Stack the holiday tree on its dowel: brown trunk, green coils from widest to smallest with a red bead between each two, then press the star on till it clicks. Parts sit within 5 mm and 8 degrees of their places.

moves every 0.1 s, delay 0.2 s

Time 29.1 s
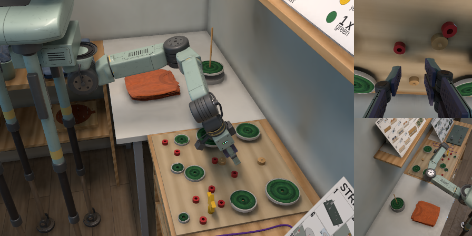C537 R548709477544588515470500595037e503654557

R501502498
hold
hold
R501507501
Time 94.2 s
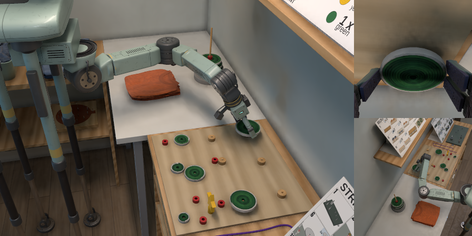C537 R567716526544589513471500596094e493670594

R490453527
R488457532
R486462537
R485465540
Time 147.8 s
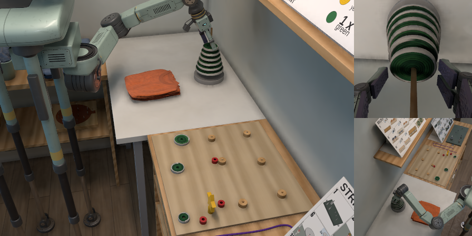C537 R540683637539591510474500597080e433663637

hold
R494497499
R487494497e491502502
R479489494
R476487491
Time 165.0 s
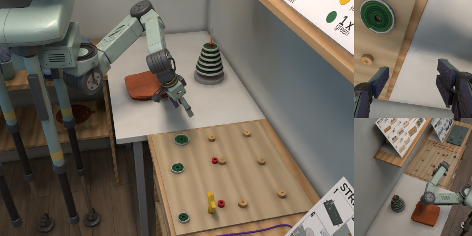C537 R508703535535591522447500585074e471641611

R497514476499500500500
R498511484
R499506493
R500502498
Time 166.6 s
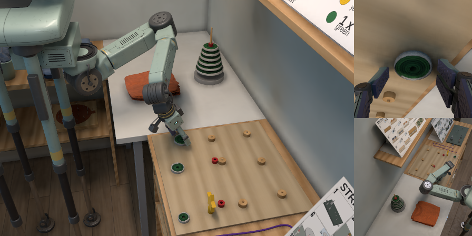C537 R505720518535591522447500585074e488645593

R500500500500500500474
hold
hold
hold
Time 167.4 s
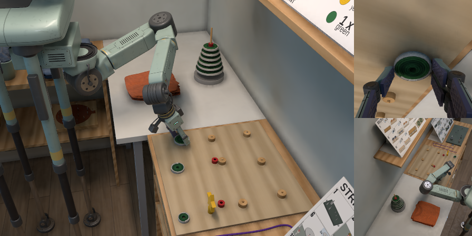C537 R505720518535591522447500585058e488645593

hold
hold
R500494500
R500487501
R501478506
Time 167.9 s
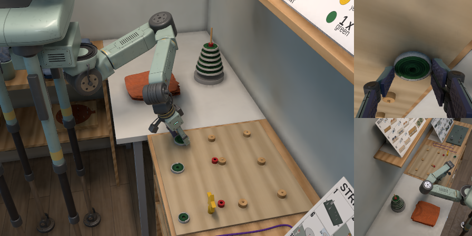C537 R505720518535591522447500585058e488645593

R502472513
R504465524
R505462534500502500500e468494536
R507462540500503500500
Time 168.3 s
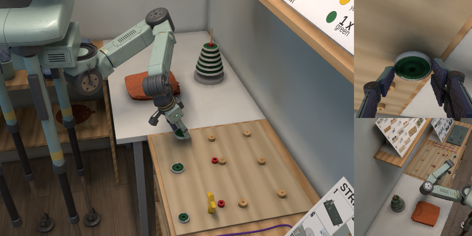C537 R506712520535591521447500585058e484641596

R508464544501503500500
R508467544501503500500
R509468546501504500500
R510469548501505500500
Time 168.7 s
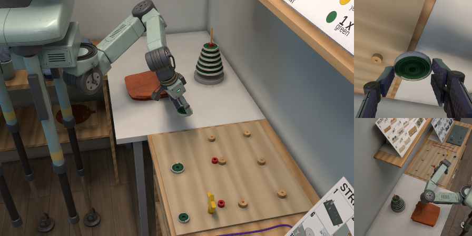C537 R508696536535591520450501586058e469640612

R510471548501505500500
R511472548500505500500
R511473548500505500500e464505517
R511474548501505500500e463496512
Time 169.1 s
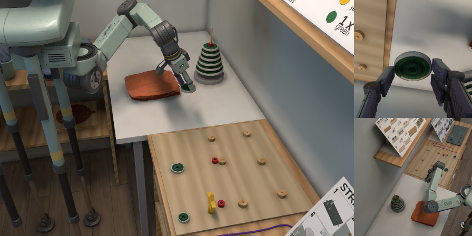C537 R512683555537591518456500590058e453643625

R512474550501505500500e467498510
R513477550500504500500
R514479550500504499500
R514479550501505499500
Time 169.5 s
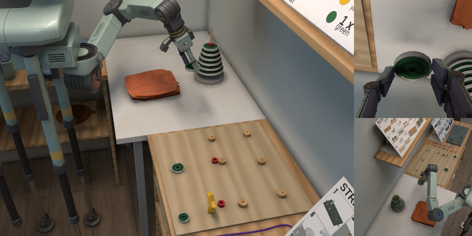C537 R517672575537592515463500593058e438645631

R515480550501504500500
R516483551501504500500
R517485552501503499500
R518487553501502499500
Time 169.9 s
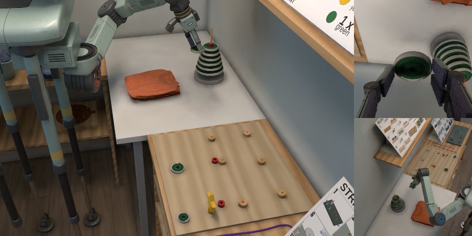C537 R523663596538592512469501595058e432648634

R519489551501502500500
R520493549
R519495545
R517498536
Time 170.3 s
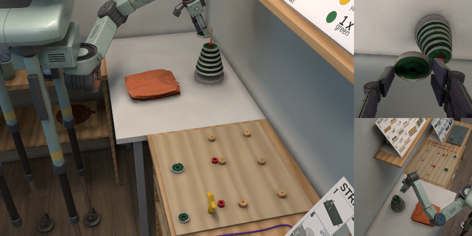C537 R530657618539592510474501596058e433648634

R515500529
R511501520
R508501512
R504501505
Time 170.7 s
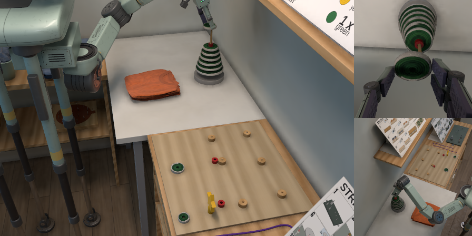C537 R537656634538592510474500597058e437648633

hold
R500500500
hold
R500500500
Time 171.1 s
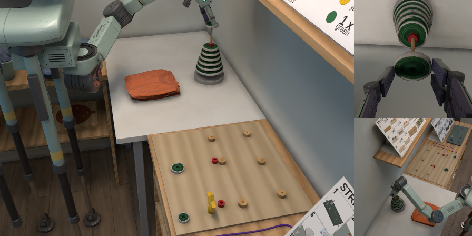C537 R539656638539591511474500597058e438648632

R500502500
R500504500
R500506500
R500508500
R500511500
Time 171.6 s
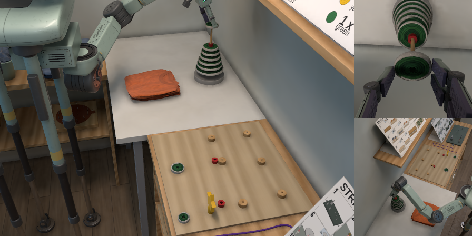C537 R539657638539591511474500596058e438648632

R500515500
R500520499
R500525500
R500527500
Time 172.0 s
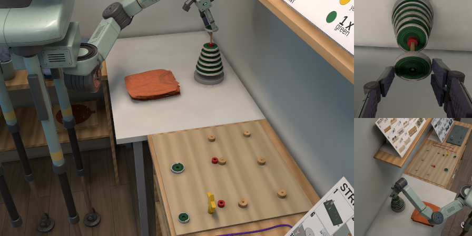C537 R539662638539591511474500596058e437651634

R500527500
R500521500
R500515500
R500508500
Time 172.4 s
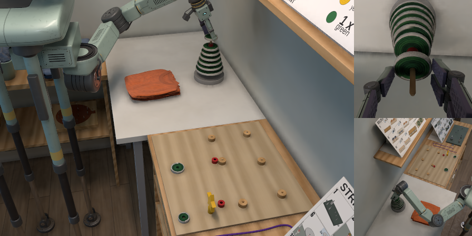C537 R539672638539591511474500596058e435657636

R500505500500500500515
hold
hold
hold
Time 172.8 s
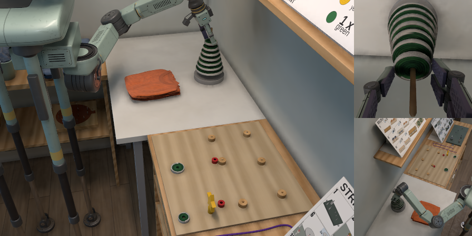C537 R539677638539591511474500597058e434659636

hold
hold
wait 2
R494497498e497502501
R487494496e492501502
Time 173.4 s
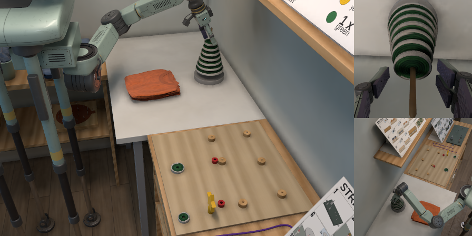C537 R539677638539591511474500596073e434660636

R479489495e484500503
R475487491
R479490480
R485494467
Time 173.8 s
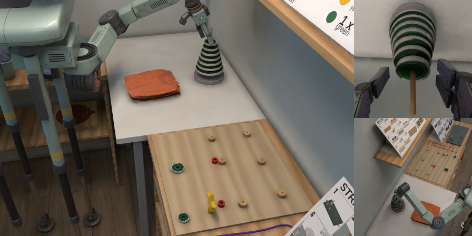C537 R534674636539591511474500596073e430660637

R492498454
R495501446499501501460
R498503443499501501460
R500504443499501501460
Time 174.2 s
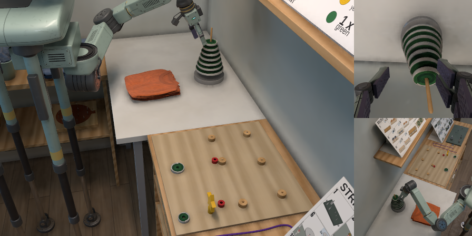C537 R528672627539591511473500596073e426658637

R501505441499501502464
R501506442499502502500
R501506442
R502506443499502501500
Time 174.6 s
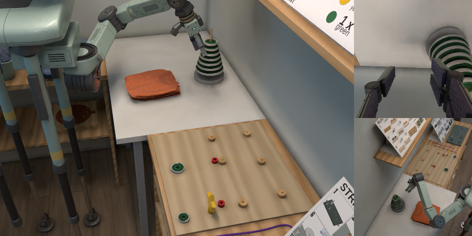C537 R527673600538592510474500597052e433655636

R502506444499502502500
R503507443499502502500
R502507443500502502500e538490480
R503507443
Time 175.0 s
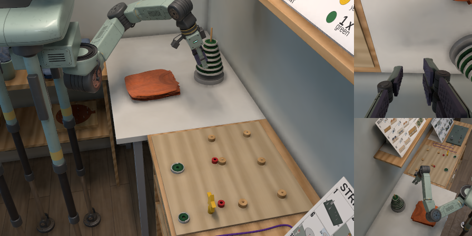C537 R527676576537593509477500597032e445649631

R503507443499502501500
R503508443499502502500
R503508444499502502500
R504509444499502501500
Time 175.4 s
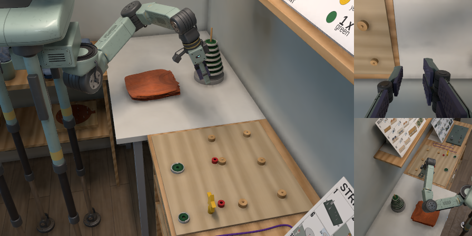C537 R528679552535593508479499598032e460644621

R504509444499502501500
R503510443499502501500
R503510444499502501500
R504510444499502501500
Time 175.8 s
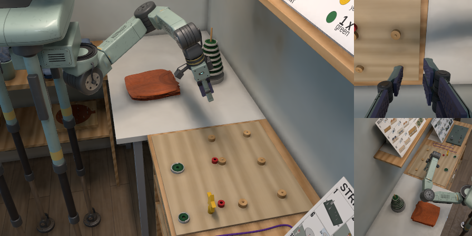C537 R530682529532594507481499598032e475640606

R504510444499501502500
R504511443499501501500
R504512443499502501500
R504513445
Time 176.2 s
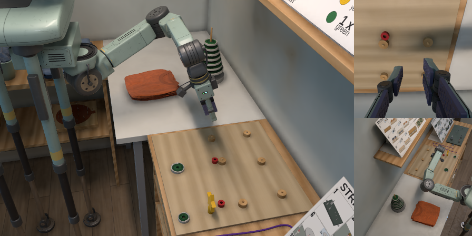C537 R531687505530595506483499599032e488638588

R505513446499502501500
R505514445
R505516446
R504517446499501500500
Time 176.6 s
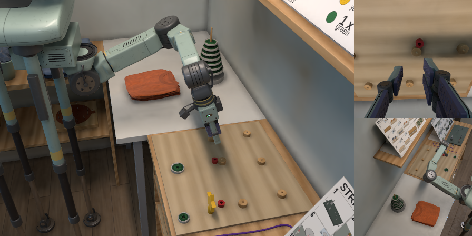C537 R533692482528596505485499599032e496640567

R504518447
R505520448499501500500
R505520454
R504519464
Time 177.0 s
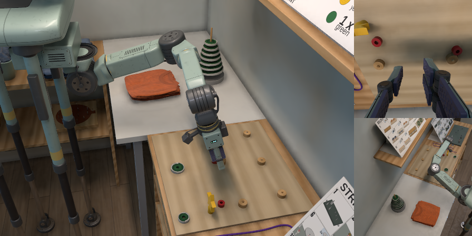C537 R534698462527596504486499599032e500645545

R503515476
R502511485
R501506492
hold
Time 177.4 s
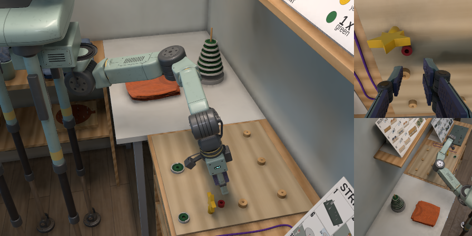C537 R536706443527596504487499599032e499650529

hold
hold
R501505501
R501510500
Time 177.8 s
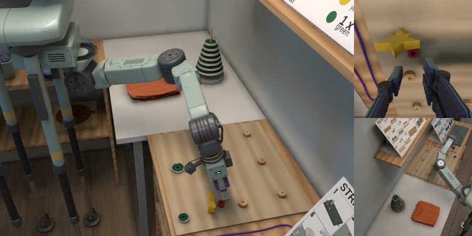C537 R536708441528596504487500599032e499651527

R500514500
R500515500
R500515500
R500515500
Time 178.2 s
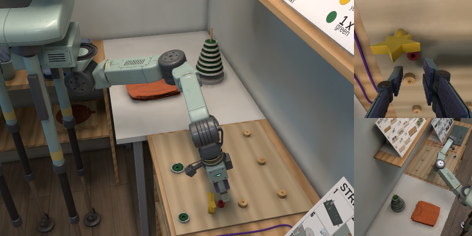C537 R536711441528596504487500599032e499653527

R500513500
R500512500
R500509500
R500506500
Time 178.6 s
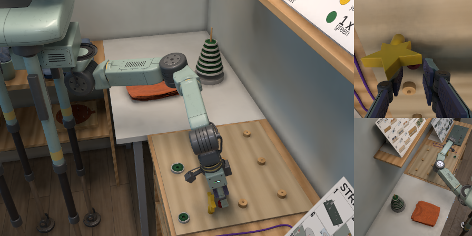C537 R536717441528596504487500599032e500656527

R500503500
hold
hold
R500500500500500500481
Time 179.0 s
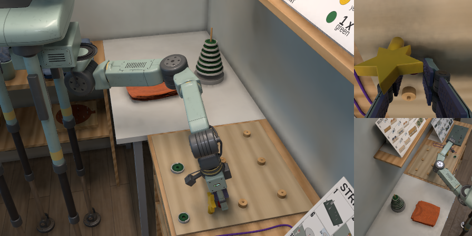C537 R536720441528596504487500599032e500657527

hold
hold
hold
hold
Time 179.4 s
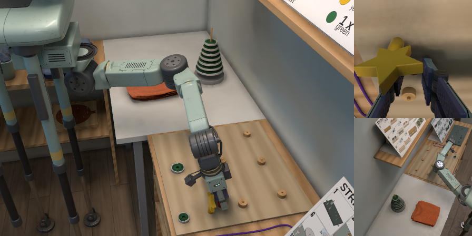C537 R536720441528596504487500599025e500657527

hold
hold
hold
hold
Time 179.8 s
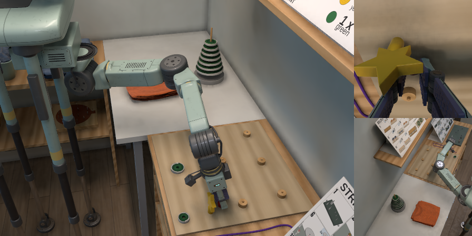C537 R536720441528596504487500599021e500657527

hold
R500494500
R500487502
R500480510
R500476520e502490521
R500473534
